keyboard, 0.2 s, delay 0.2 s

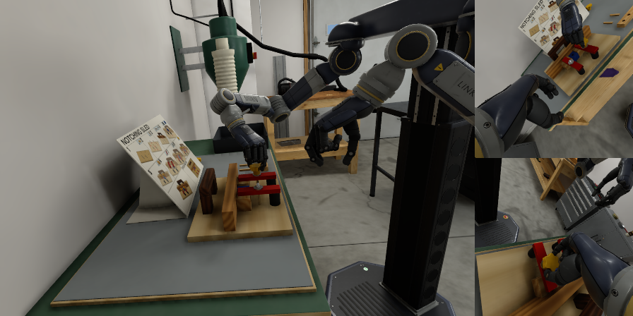R 30 297 750, 0 100 -1, 67 -1 -74, 22, tips 15 20 124, 15 71 126, 7 43 74, -10 41 66, -21 39 60. L 187 202 503, 0 100 0, 94 0 -34, 38, tips 15 -20 124, 24 -73 125, 7 -73 125, -10 -40 66, -21 -39 60. Base. Camera 417, -4 33 94, 99 11 0

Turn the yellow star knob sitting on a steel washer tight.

R> r1 e22 x17 thumb 1 14 -2 index 2 -14 -3 middle 0 0 -3 ring 0 0 -3 little 1 0 -3
